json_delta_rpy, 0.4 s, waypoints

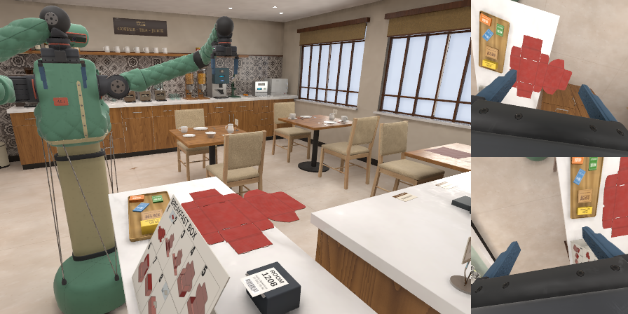R 725 14 1436, 0 0 -100, 0 100 0, 110. L 578 705 1475, 0 0 -100, 0 100 0, 110. Base. Camera 1938 56 1499, -85 44 -29, 46 89 0

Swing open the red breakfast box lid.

{"right": {"position": {"x": -0.4, "y": -0.2, "z": 0.3}}, "left": {"position": {"x": -0.3, "y": -0.5, "z": 0.3}, "rotation": {"roll": 0.0, "pitch": -0.1, "yaw": 0.0}}, "base": {"forward": -13.3, "left": 47.3, "turn_left": -2.5}}
